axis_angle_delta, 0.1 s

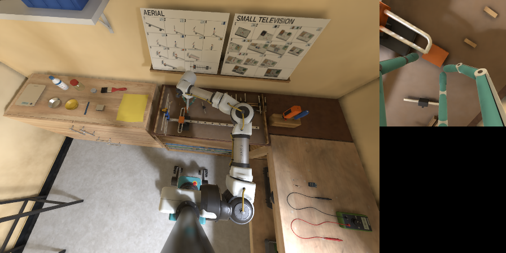R 685 65 49, 0 0 -100, 100 -1 0, 40, tips 0 -62 199, 8 4 199, -7 5 199. Base. Camera 162 2 934, 36 4 -93, 10 -99 0

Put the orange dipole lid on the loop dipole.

position: 0.0 1.5 -2.4; rotation: -0.94 0.24 0.25 0.1; thumb: 0.0 0.0 0.0; index: 0.0 0.0 0.0; middle: 0.0 0.0 0.0
base: 0.0 0.0 0.0
